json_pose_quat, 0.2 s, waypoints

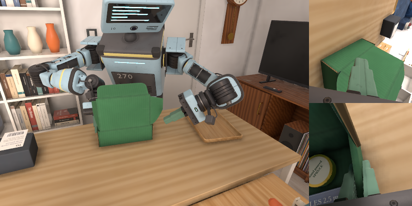R 559 -41 41, 59 25 -76, 38 -92 0, 9. L 612 248 151, 10 -84 -53, 14 -52 85, 0. Base. Camera 1199 281 494, -89 -12 -43, -14 99 2
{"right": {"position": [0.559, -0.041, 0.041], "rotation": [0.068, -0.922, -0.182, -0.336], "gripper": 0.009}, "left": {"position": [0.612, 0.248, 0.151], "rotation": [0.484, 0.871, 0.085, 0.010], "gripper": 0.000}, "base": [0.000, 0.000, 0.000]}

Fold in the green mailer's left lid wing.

{"right": {"position": [0.562, -0.041, 0.032], "rotation": [0.064, -0.925, -0.168, -0.335], "gripper": 0.000}, "left": {"position": [0.607, 0.248, 0.137], "rotation": [0.503, 0.863, 0.048, 0.011]}}
